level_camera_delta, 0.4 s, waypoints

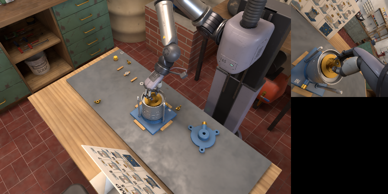R 13 734 593, 1 100 1, -82 2 -57, 17, tips 11 25 104, 20 54 105, 5 54 105, -8 35 48. Base. Camera 1755, -2 78 62, 100 3 0

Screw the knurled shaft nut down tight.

R500499499499616503485t506515496i498491498m499493497r500500500 B500500500
